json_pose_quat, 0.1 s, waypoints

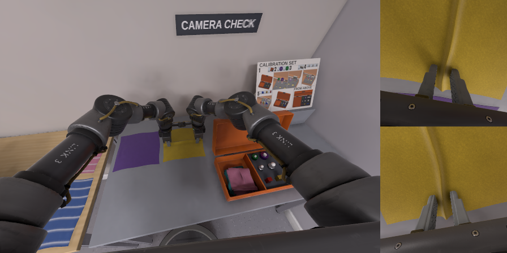R 630 -94 13, 0 0 -100, 100 5 0, 24. L 621 85 13, 0 0 -100, -100 -5 0, 24. Base. Head -5 46. Camera 128 -7 661, 69 -6 -72, -9 -100 0
{"right": {"position": [0.630, -0.094, 0.013], "rotation": [0.001, 0.690, 0.724, 0.000], "gripper": 0.024}, "left": {"position": [0.621, 0.085, 0.013], "rotation": [0.002, -0.724, 0.690, 0.000], "gripper": 0.024}, "base": [0.000, 0.000, 0.000], "head": [-0.087, 0.804]}

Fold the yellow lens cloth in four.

{"right": {"position": [0.631, -0.094, 0.009], "rotation": [0.001, 0.689, 0.724, 0.001], "gripper": 0.020}, "left": {"position": [0.623, 0.086, 0.009], "rotation": [-0.002, -0.725, 0.689, -0.002], "gripper": 0.020}, "base": [0.001, 0.000, 0.000]}
